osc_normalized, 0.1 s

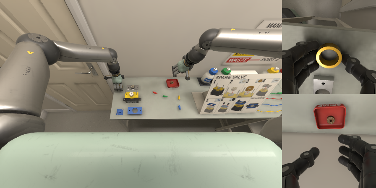R 598 -276 169, 36 -3 -93, -9 99 -6, 35, tips 0 -27 145, 23 25 146, 0 26 147, -23 25 146. L 578 179 18, -3 1 -100, 100 1 -3, 43, tips 0 31 145, 23 -27 146, 0 -29 146, -23 -25 146. Base. Head 0 60. Camera 123 -1 683, 50 0 -87, 0 -100 0

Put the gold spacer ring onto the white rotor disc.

[0.000, 0.000, 0.000, 0.000, 0.000, 0.000, 0.44, 0.000, 0.000, 0.000, 0.000, 0.000, 0.000, 0.000, 0.000, 0.000, 0.000, 0.000, 0.000, -0.002, 0.001, 0.008, 0.000, 0.000, 0.000, 0.58, 0.000, -0.007, -0.001, 0.000, 0.007, 0.001, 0.000, 0.009, 0.000, 0.000, 0.007, 0.001, 0.000, 0.000, 0.000, 0.000, 0.000]
